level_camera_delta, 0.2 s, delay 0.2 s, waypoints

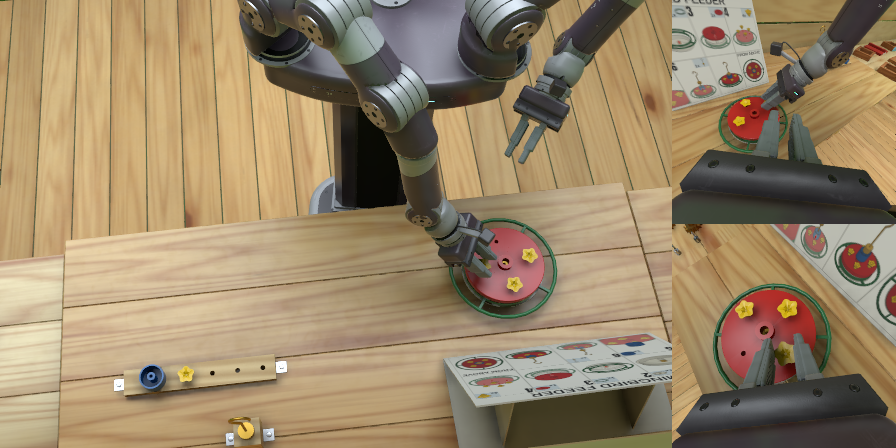R 274 1509 598, 60 77 -22, -34 0 -94, 28. L 323 1362 765, -48 45 -76, -84 1 54, 18. Base. Camera 1589, -2 91 41, 100 2 0

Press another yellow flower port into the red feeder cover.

R500511500500502501472 L500500500500500500500 B500500500
